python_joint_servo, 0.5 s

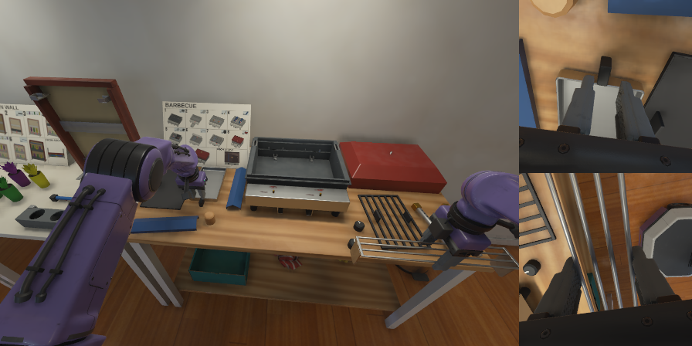R joints 107 68 74 104 -50 -107 -29, 491 -336 947, 0 0 -100, -99 -14 0, 55. L joints 113 6 -15 63 31 -47 -3, 651 378 822, 20 3 -98, -13 99 0, 27. Torso joints 715. Base. Camera 134 19 1440, 74 17 -66, 22 -98 0
right.servo_j([1.870, 1.191, 1.291, 1.821, -0.865, -1.873, -0.501])
right.gripper.move(0.055)
left.servo_j([1.967, 0.101, -0.256, 1.098, 0.535, -0.812, -0.059])
left.gripper.move(0.027)
torso.move(0.715)
base.move(0.000, 0.000, 0.000)

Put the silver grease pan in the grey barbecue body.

right.servo_j([1.871, 1.191, 1.292, 1.822, -0.863, -1.876, -0.499])
right.gripper.move(0.045)
left.servo_j([1.922, 0.108, -0.246, 1.072, 0.531, -0.777, -0.077])
